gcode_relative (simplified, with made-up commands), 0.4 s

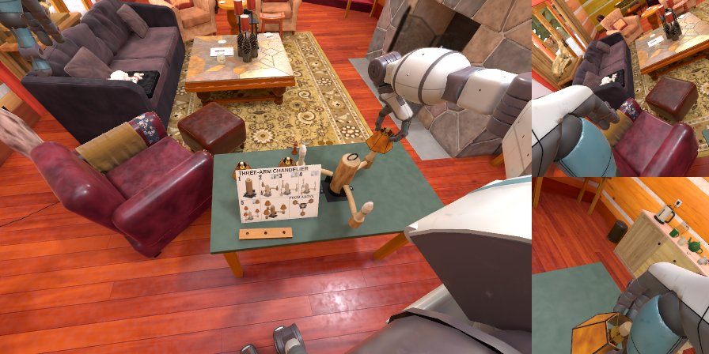R 526 -760 920, -2 5 -100, -98 -21 1, 51, tips 21 22 153, 34 93 155, 9 93 155. L 687 167 1336, 0 0 -100, -100 0 0, 119, tips 22 14 152, 30 -130 154, 6 -130 154. Base. Camera 128 -30 1512, 54 -25 -81, -42 -91 0

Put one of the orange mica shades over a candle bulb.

T1 G91 G1 X0.0 Y0.3 Z-19.8 A0.0 B0.0 C0.0 S36.6
